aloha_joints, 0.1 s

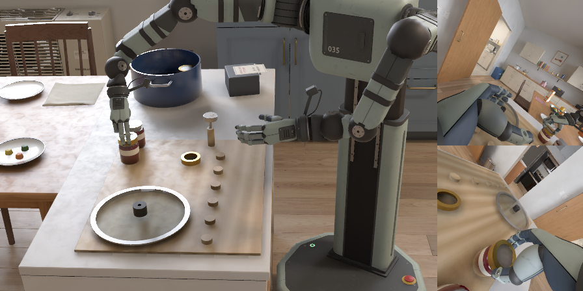R joints 107 51 -21 52 -56 -33 -53, 476 -530 890, -1 0 -100, 79 62 -1, 50, tips 13 10 105, 21 73 105, 5 72 105, -8 36 47. L joints 111 7 17 104 -62 23 5, 488 -87 1052, -17 -98 -14, -99 17 0, 71, tips 13 3 104, 18 -81 105, 3 -81 106, -11 -81 102. Torso joints 773. Base. Camera 1677 671 1792, -71 -51 -49, -56 82 -5
[1.934, 0.125, 0.288, 1.816, -1.082, 0.404, 0.095, 0.88, 0.013, 0.003, 0.104, 0.018, -0.081, 0.105, 0.003, -0.081, 0.106, -0.011, -0.081, 0.102, 1.860, 0.894, -0.359, 0.914, -0.982, -0.582, -0.925, 0.62, 0.013, 0.010, 0.105, 0.021, 0.073, 0.105, 0.005, 0.072, 0.105, -0.008, 0.036, 0.047, 0.773, 0.000, 0.000, 0.000]

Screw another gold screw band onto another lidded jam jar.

[1.933, 0.124, 0.289, 1.812, -1.080, 0.404, 0.099, 0.89, 0.013, 0.003, 0.104, 0.018, -0.080, 0.105, 0.003, -0.081, 0.106, -0.011, -0.081, 0.102, 1.930, 0.853, -0.443, 1.054, -0.911, -0.439, -0.891, 0.43, 0.016, 0.049, 0.093, 0.018, 0.051, 0.103, 0.005, 0.050, 0.100, -0.008, 0.036, 0.047, 0.773, 0.000, 0.000, 0.000]
